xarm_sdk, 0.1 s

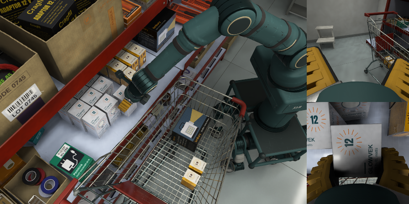R 37 -766 899, -26 -31 -91, -78 63 0, 60. L 408 104 1061, 42 -90 -10, -91 -40 -14, 87. Camera 589 -767 1776, -51 9 -85, 17 98 0
right.set_servo_cartesian([36.8, -766.4, 899.3, 179.7, -23.9, -128.6])
right.set_gripper_position(586)
left.set_servo_cartesian([407.6, 104.4, 1060.8, -126.2, -80.3, -119.6])
left.set_gripper_position(848)

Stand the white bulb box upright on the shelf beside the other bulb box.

right.set_servo_cartesian([35.8, -767.3, 894.3, 179.7, -24.0, -128.6])
right.set_gripper_position(491)
left.set_servo_cartesian([407.6, 104.3, 1060.7, -126.2, -80.3, -119.5])
